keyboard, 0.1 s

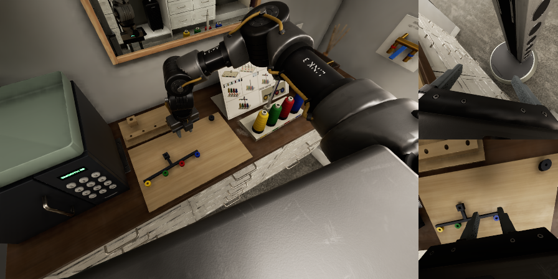R -101 587 417, -7 99 10, 83 0 56, 41. L -214 710 -78, 64 75 17, -39 51 -77, 110. Base. Head -22 57. Camera 1619, 0 84 54, 100 0 0

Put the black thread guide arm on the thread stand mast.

R> a18 f13 s10 k1 l1
